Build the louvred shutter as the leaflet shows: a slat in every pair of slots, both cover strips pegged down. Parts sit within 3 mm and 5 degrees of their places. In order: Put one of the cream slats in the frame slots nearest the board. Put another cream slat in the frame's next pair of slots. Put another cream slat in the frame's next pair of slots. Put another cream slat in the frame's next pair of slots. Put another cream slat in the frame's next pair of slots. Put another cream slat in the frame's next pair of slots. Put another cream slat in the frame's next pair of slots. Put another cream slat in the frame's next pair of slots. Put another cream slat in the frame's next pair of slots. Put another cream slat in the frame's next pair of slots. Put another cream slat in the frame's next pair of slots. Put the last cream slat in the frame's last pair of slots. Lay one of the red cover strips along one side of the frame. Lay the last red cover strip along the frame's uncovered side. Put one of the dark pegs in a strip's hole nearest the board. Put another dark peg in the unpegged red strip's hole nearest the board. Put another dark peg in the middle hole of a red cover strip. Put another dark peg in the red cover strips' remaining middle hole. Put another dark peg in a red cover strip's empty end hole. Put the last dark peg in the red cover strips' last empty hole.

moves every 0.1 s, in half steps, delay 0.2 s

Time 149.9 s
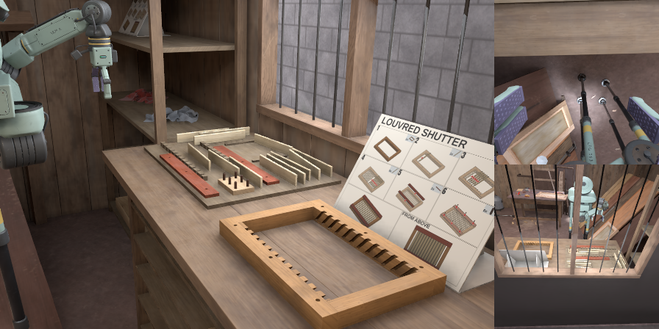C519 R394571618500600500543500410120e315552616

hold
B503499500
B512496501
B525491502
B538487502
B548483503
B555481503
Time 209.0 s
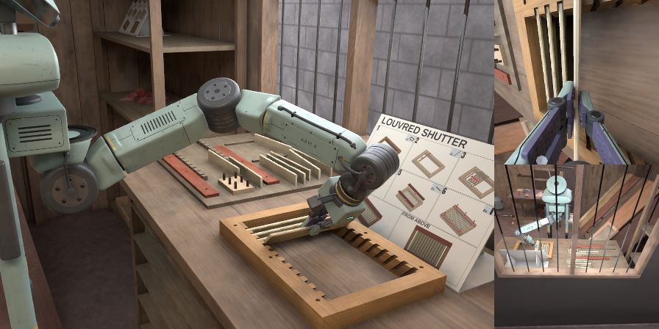C519 R544621492466577554535564432006e492556509

R488524517503506493500
R485532524502504498500
R485532524502502498500e492498520
R488526519e493498514
R494514512
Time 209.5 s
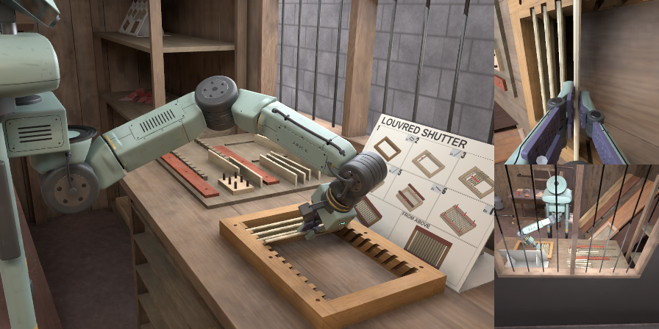C519 R541627496471577557535564432006e489556514

R497506505
hold
hold
R500500500500500500510
R500500500500500500508
hold
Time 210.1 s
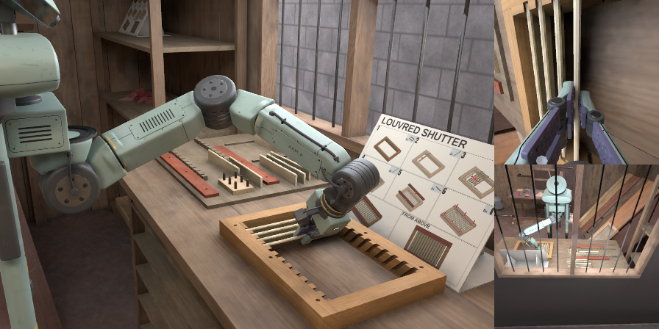C519 R540629498471577557535564432006e489556515

hold
R500500500
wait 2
R504488491
R510474481
R519452465
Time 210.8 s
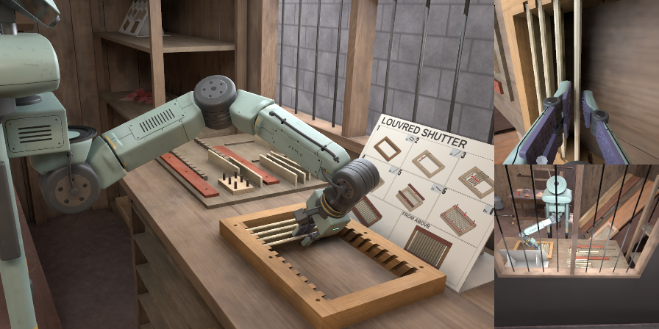C519 R540629498471577557535564432014e489555515

R521436465498504500500
R502432508493518497500e470452513
R476444565487532495504e432444579
R457464610484538493500e407468634
R450486624483540496500e397506653
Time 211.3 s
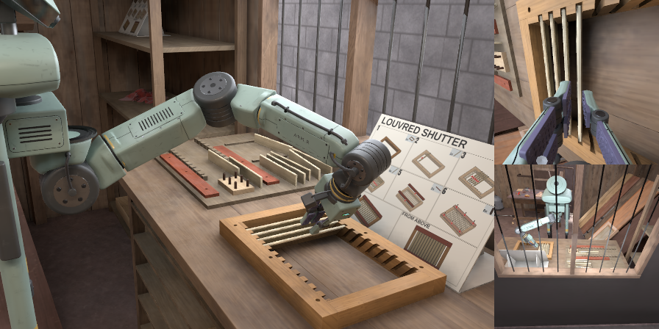C519 R542616495477579557530561427014e484547517

R449498628483540498500e388524647
R447498627483538498500e378538632
R447496627482536500500e368534612
R445496629482538502500e359528592
R445498629482538504500e360526571
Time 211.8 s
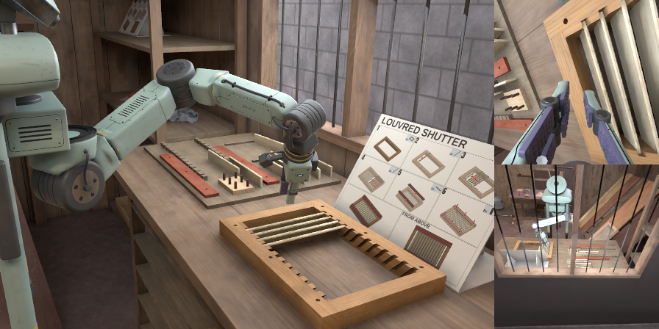C519 R529612527499588548503548412018e453553553

R445498629484538504500e365532557
R446498625484538504500e378538542
R446496625485540505500e392540531
R445496629483540508500e406540521
R445496629483540508500e427538514
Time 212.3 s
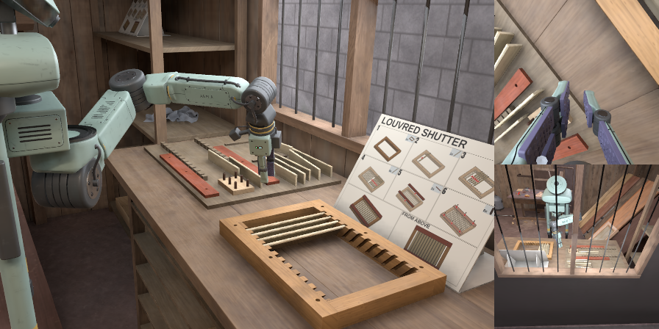C519 R515611560510594531471533410018e420562567

R446498625486538509500e446530508
R445498627486540509500e466516504
R444498625488540511500e484510502
R445496627489540513500e505512503
R445498627491540512500e524510505
